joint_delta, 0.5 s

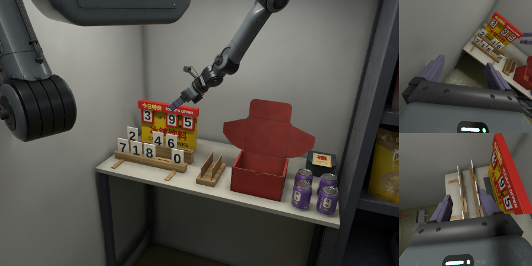R joints -40 79 -23 103 12 7 -126, 331 -422 289, 65 37 -67, 50 -87 0, 64. L joints -42 -5 6 141 -54 -45 -161, 293 98 418, 58 -50 -64, -56 -82 13, 94. Torso joints 785. Base. Camera -708 348 711, 69 -61 -39, -65 -76 4

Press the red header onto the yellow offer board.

R492496509501497501496500 L500500500500500499499500
